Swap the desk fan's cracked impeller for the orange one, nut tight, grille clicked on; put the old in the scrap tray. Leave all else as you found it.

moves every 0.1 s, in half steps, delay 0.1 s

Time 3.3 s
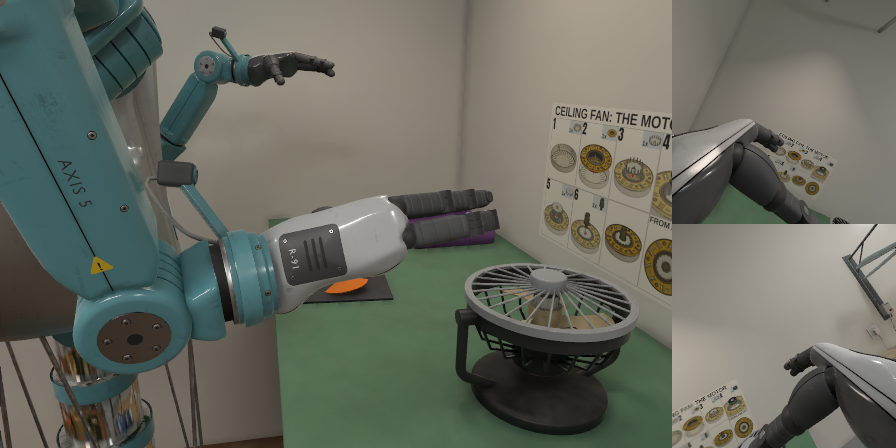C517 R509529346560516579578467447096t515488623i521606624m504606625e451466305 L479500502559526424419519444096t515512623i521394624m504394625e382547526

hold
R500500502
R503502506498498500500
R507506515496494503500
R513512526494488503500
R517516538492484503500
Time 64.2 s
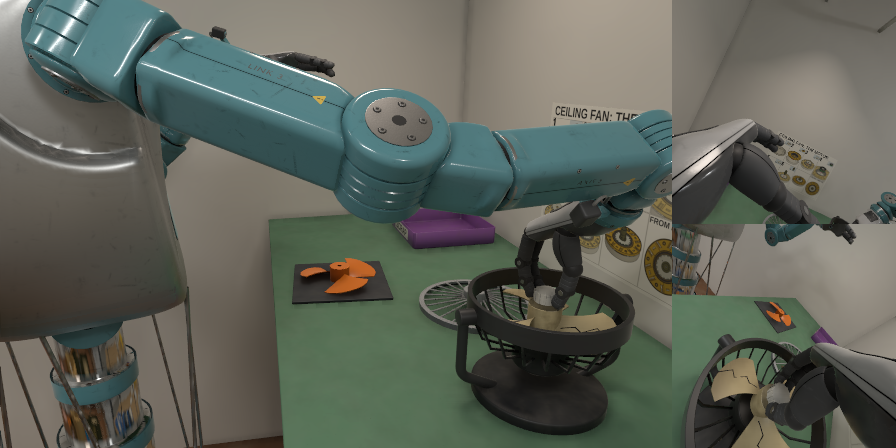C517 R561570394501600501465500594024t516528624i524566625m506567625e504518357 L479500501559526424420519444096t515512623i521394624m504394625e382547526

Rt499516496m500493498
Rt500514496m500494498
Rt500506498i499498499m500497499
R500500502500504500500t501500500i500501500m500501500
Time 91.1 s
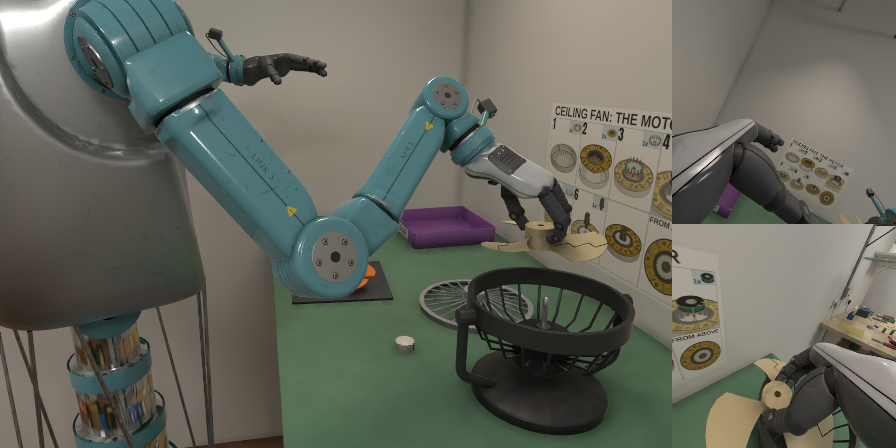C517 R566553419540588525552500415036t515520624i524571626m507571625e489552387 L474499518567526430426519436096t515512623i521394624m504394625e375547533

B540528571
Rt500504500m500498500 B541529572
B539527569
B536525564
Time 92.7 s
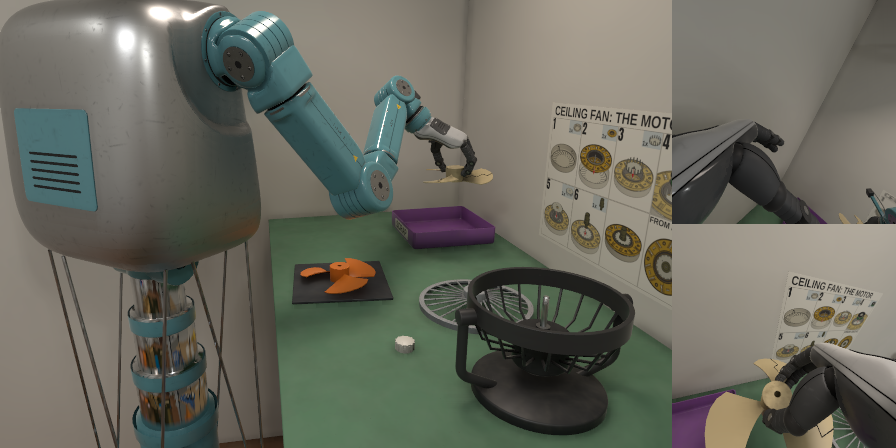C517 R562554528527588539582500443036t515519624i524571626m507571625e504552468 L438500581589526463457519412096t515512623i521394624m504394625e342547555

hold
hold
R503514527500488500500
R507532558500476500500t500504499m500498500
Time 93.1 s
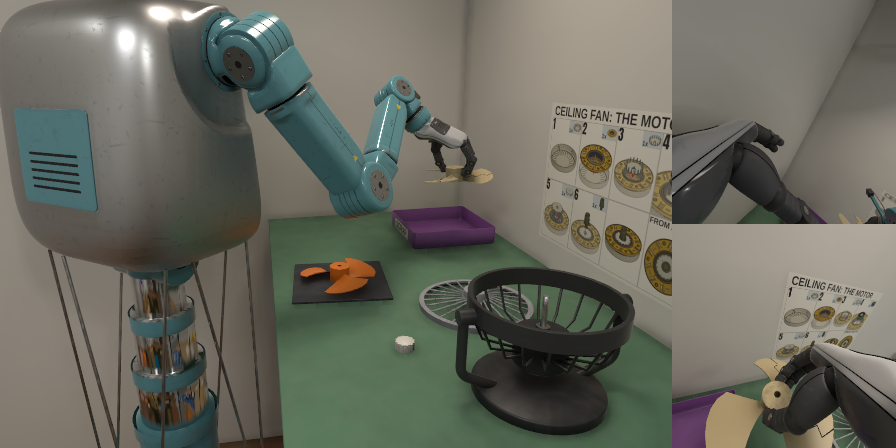C517 R562554528527588539582500443036t515520625i524571626m507571625e504552468 L438500582589526463457519412096t515512623i521394624m504394625e342547555

R508544579500468500500t500503499
R510548586500464500500
R511548591503462499500t500503500
R513548591503460499500t500504500
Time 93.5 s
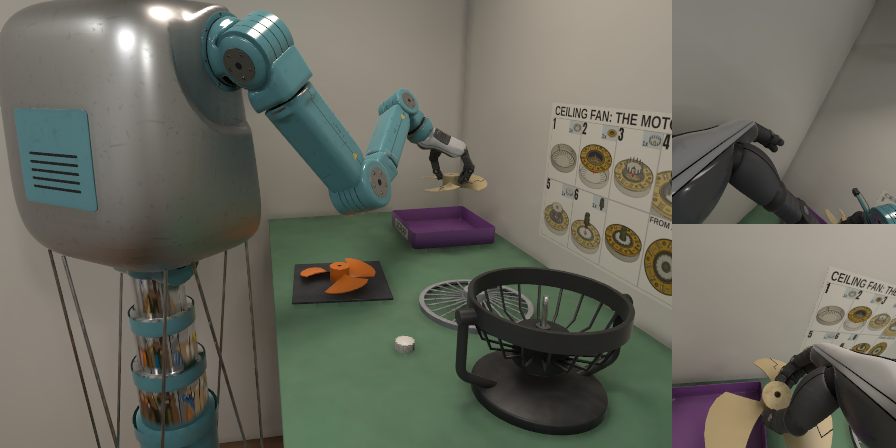C517 R564562543518589543592500461037t515519624i524571626m507571626e504551471 L438500582589526463457519412096t515512623i521394624m504394625e342547555

R512550593503460499500t500505499
R511550591502462501500t500504499
R508548579502466501500
R509546565501472498500
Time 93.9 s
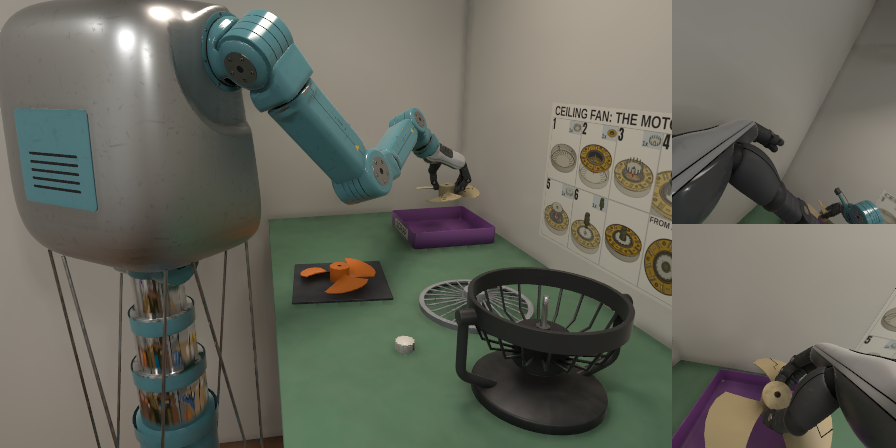C517 R566572562505588547599500488036t515519624i524571626m507571626e506546479 L438500582589526463457519412096t515512623i521394624m504394625e342547555

R504544542501482498500t501505500
R502536520503490499500t501506499
R500522506
Rt500504499
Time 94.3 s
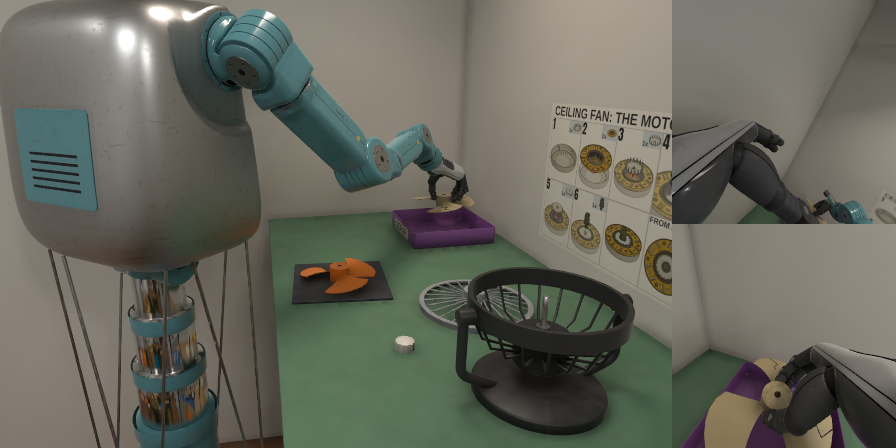C517 R567581572499588547600500502036t515520624i524571626m507571626e506543484 L438500582589526463457519412096t515512623i521394624m504394625e342547555

Rt500503500
Rt500504500
R500500500t500505500
hold
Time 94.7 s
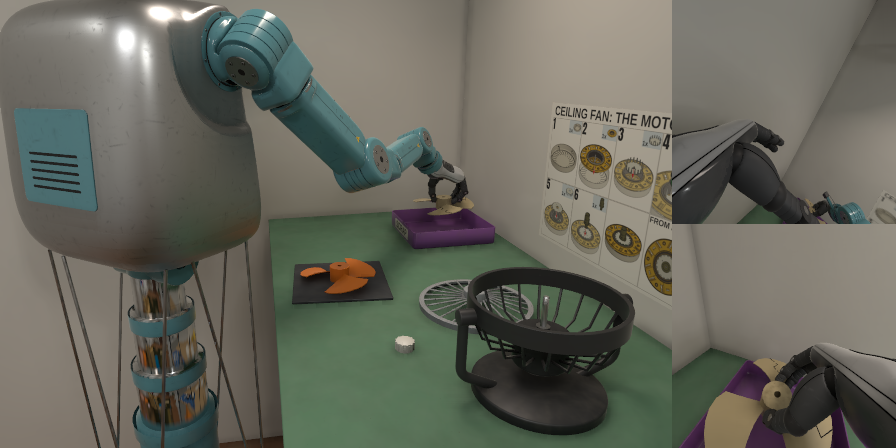C517 R567582572499588548600500502036t515519624i524571626m507571626e506543484 L438500582589526463457519412096t515512623i521394624m504394625e342547555

Rt500504499
hold
Rt500503499
Rt500502500
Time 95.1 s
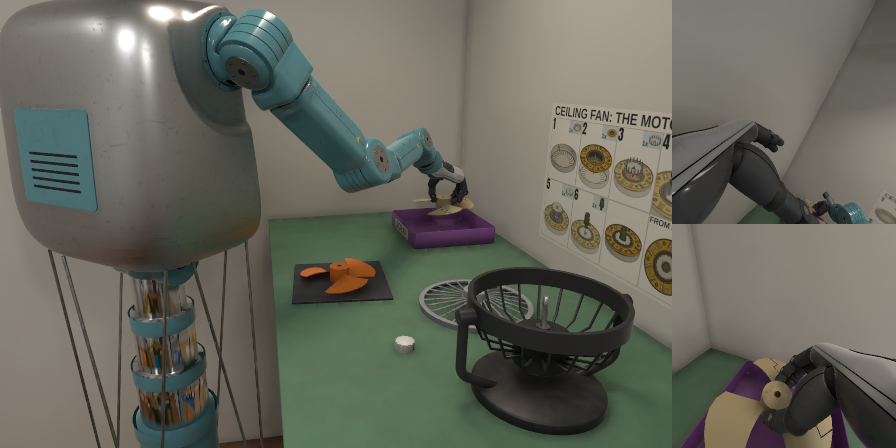C517 R567582572499588548600500502036t515519624i524571626m507571626e506543484 L438500582589526463457519412096t515512623i521394624m504394625e342547555

R501502498497500501500t501505500
R508518490493500502500
R515538482490500505500
R512556483492500504500t500504499
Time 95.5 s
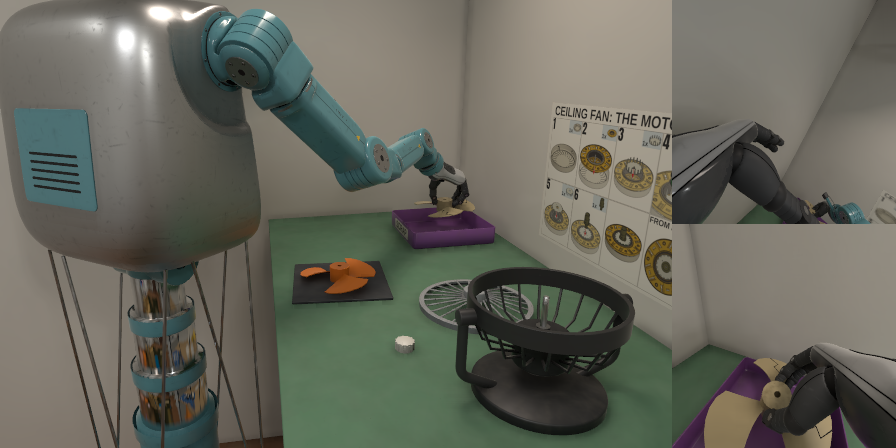C517 R568585570498589545600501502036t515520625i524571626m507570626e506542485 L438500582589526463457519412096t515512623i521394624m504394625e342547555

R505562491
R499556497t500503499
R500540500t500502500i500499499
R500522500t500503500i500498499
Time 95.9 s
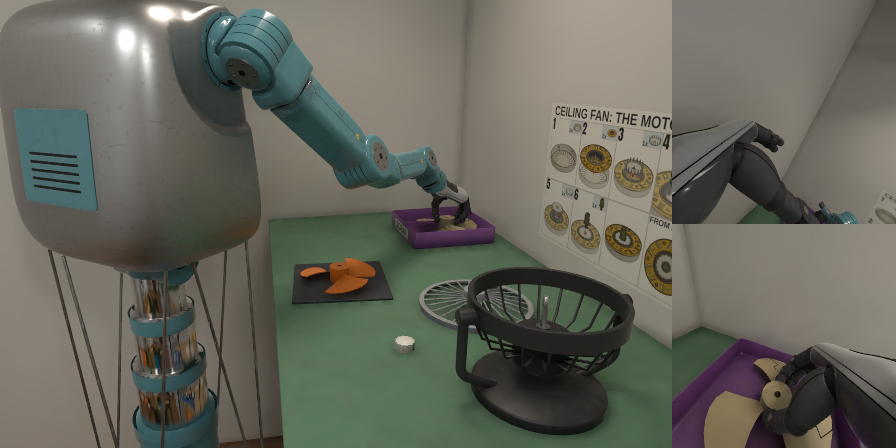C517 R569597568497590543600502502036t515519624i524571626m507570626e506542486 L438500582589526463457519412096t515512623i521394624m504394625e342547555

Rt500506500
Ri499498500m500498499
hold
Rt500504500
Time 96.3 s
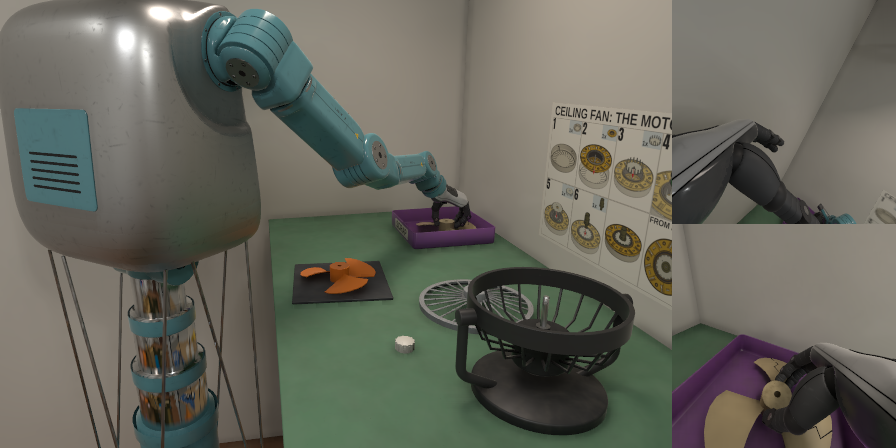C517 R569599569497590543600502502036t515520625i524571625m507570626e505541487 L438500581589526463457519412096t515512623i521394624m504394625e342547555

Rt500501500i500499500m500499500
Rt500499500i501500500m500501500
Rt500498500i501501500
R500496500t500498500i500502500m500502500
R501474490t500497500i500503500m500503500e510508478
R502450475t500495500i500506500m500507500
R499436461500496500500t500490500i500511500m500512500
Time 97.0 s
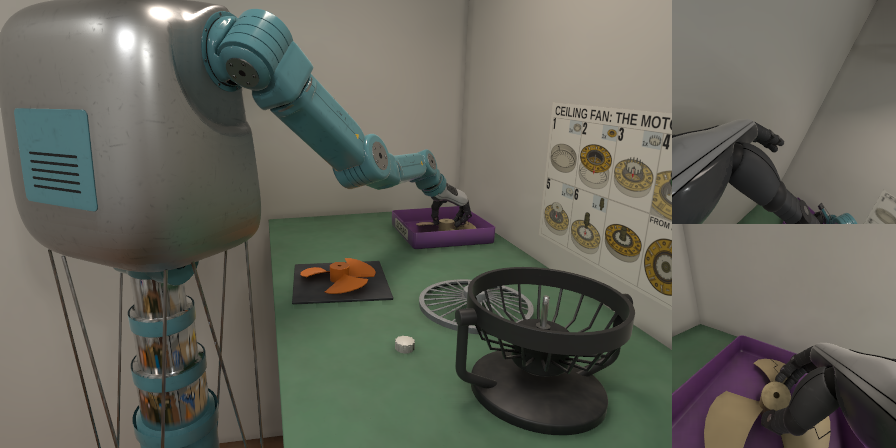C517 R569597568497590543600502502041t515517625i524573626m507573626e506542486 L438500582589526463457519412096t515512623i521394624m504394625e342547555

R491432454499490502500t500487500i500514500m500515500
R477444445499480502500t500491500
R462460438500470500500t500496499
R453478439500462500500
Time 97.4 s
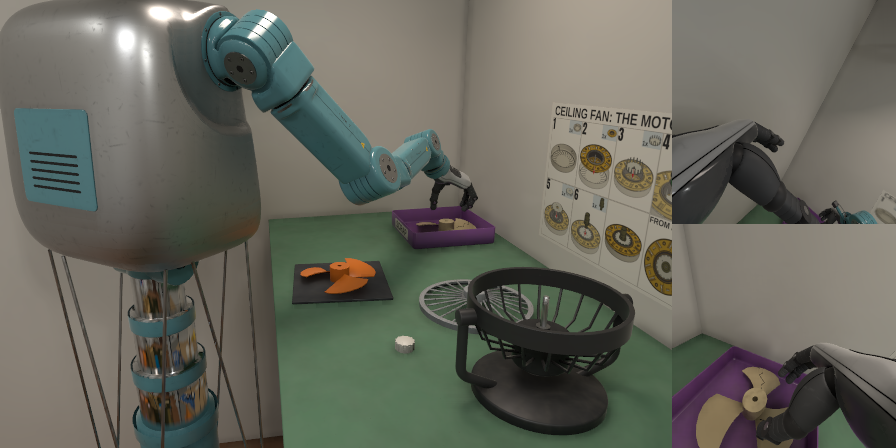C517 R567583559494590542600502509068t515505625i524588626m507588626e509547472 L438500582589526463457519412096t515512623i521394624m504394625e342547555

R450492444500460500500e516504406
R449498446501460503500
R449500446501460503500
R451500447502460501500
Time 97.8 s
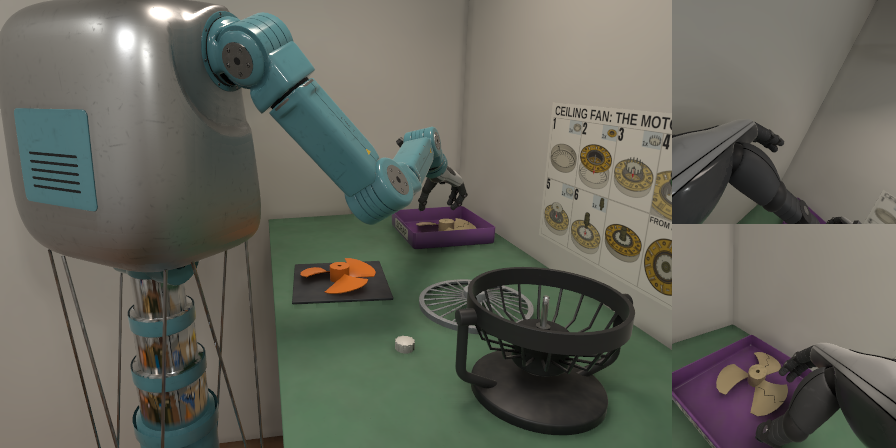C517 R556581546483590539593502536070t515504624i524589626m507590626e512549452 L438500582589526463457519412096t515512623i521394624m504394625e342547555

R452500449502460501500
R450502449499462502500
R451500447499462502500
R451500447502460501500
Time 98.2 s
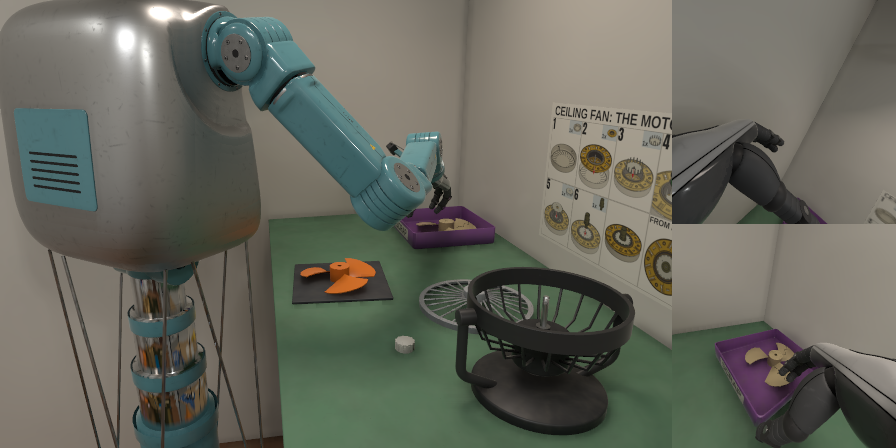C517 R545581535473590533580501561070t515504624i524589626m507590626e513545436 L438500582589526463457519412096t515512623i521394624m504394625e342547555

R452500449502460501500
R452500449499462502500
R452500449499462502500
R450500449502460501500
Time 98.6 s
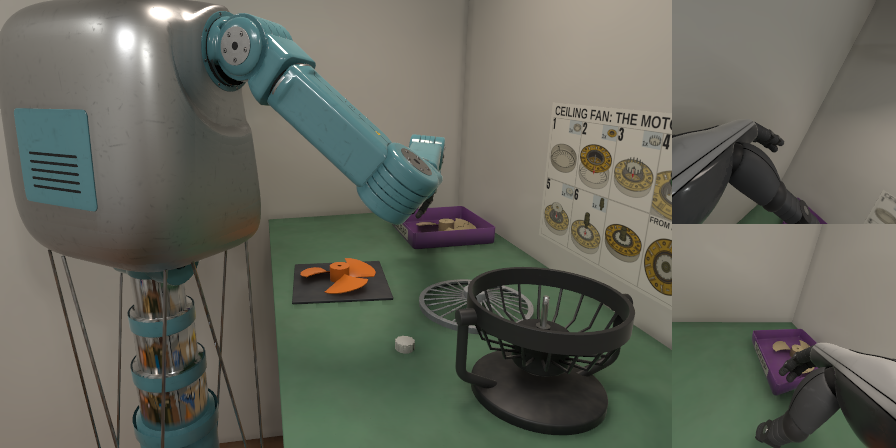C517 R534581524465590525559501580070t515504624i524589626m507590626e516538422 L438500581589526463457519412096t515512623i521394624m504394625e342547555

R450500449502460501500
R450500449500462500500
R450500449499462502500
R450500449499462502500
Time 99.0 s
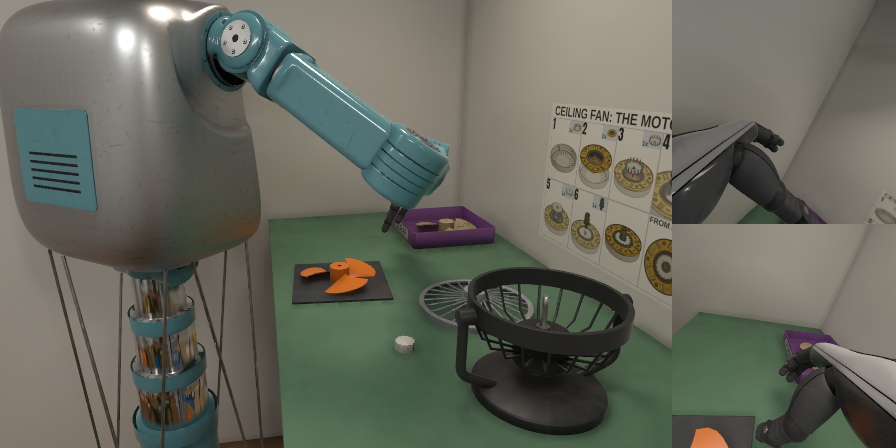C517 R524581514460590516538500593070t515504624i524589626m507590626e516530413 L438500581589526463457519412096t515512623i521394624m504394625e342547555

R450500451500462500500
R448500450500460500500
R448502450499462502500
R451510453499466502500
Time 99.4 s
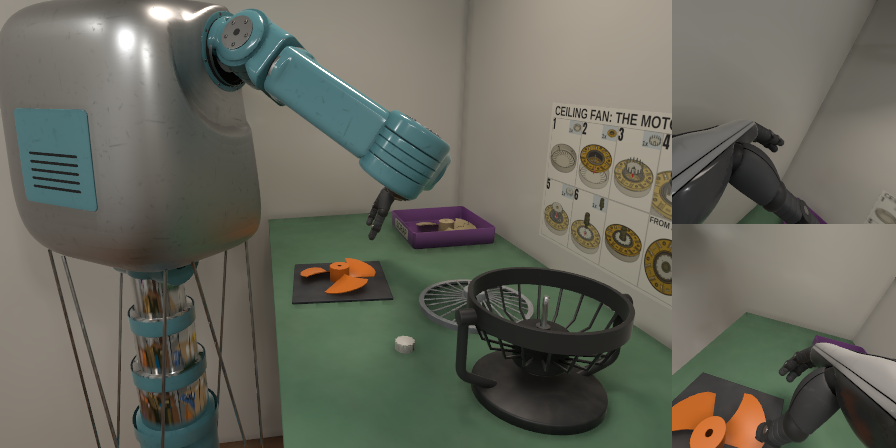C517 R511580501457590503507500600070t515504624i524589626m507590626e515525408 L438500581589526463457519412096t515512623i521394624m504394625e342547555

R454516461500470500500
R462524474500480500500
R473528486499490502500
R487520493
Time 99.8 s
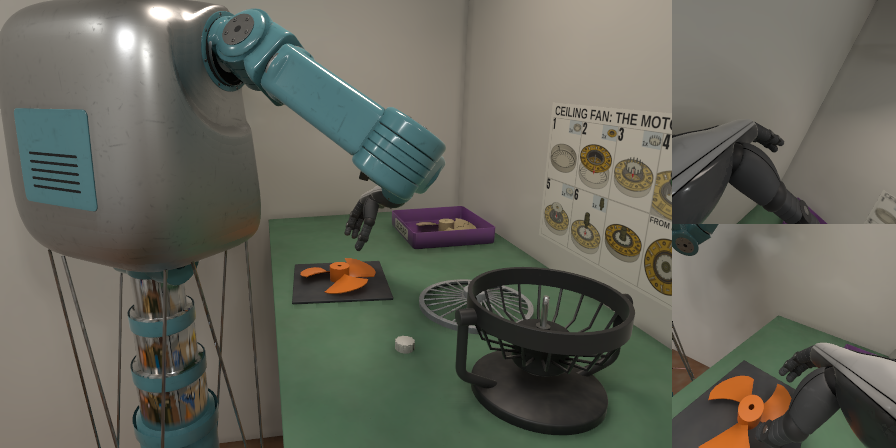C517 R502584493457590494486500599070t515504624i524589626m507590626e513525405 L438500581589526463457519412096t515512623i521394624m504394625e342547555

R496508499
hold
hold
hold
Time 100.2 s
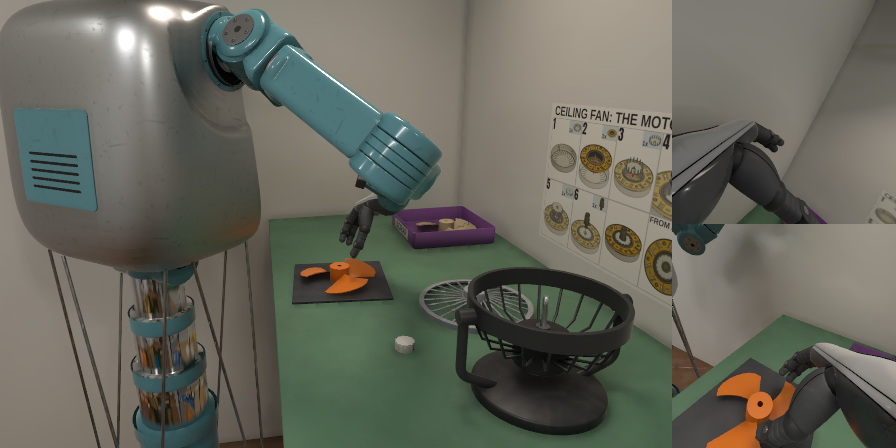C517 R500586492457590493485500599070t515504624i524589626m507590626e512526405 L438500581589526463457519412096t515512623i521394624m504394625e342547555

R492520497501500498500t500508501i499495500m500494500
R482540496t500513501i499490500m500489500
R476548496t500513500i500489500m500488500
R478546496t500510500i500489500m500488500
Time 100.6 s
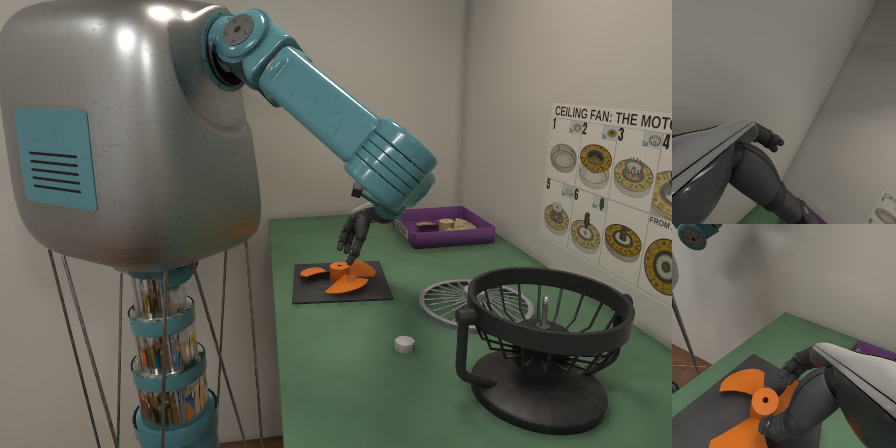C517 R498592492457590493485500599054t515513625i524582626m507582626e511528405 L438500581589526463457519412096t515512623i521394624m504394625e342547555

R482538496t500507500i500495500m500494500
R488526498t500502500i500494500m500495500
R494514500t500499500i500499500m500499500
Rt500505499i500496499m500496499
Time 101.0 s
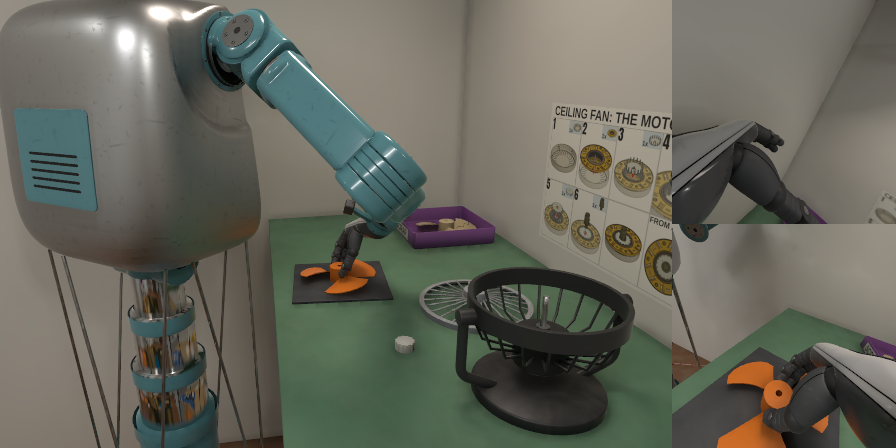C517 R494599491457590494485500599038t515520625i524573626m507573626e507532405 L438500581589526463457519412096t515512623i521394624m504394625e342547555

Rt500511498i499494499m500494498
Rt500507499i500497500m500496499
Rt500507499i500497500m500496499
hold
Rt499508499i499495499m500494499
R501496498t499507499i499496499m500495499
R500480500t499505499m500496499
